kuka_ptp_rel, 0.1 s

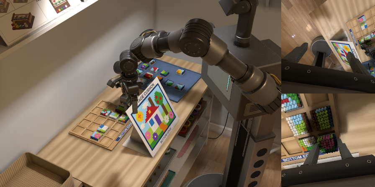R joints 56 54 -80 90 -72 -19 -13, 458 -416 58, -1 0 -100, -72 -70 0, 49. L joints 136 -13 -139 83 -30 50 -166, 536 -19 435, 0 0 -100, 0 -100 0, 110. Torso joints 847. Base. Camera 786 1043 1330, -21 -76 -61, -96 29 -3

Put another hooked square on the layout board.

R: PTP_REL {A1 -0.47, A2 -0.32, A3 -0.12, A4 -0.78, A5 0.71, A6 -0.13, A7 -0.63}
R: GRIP(38.9)
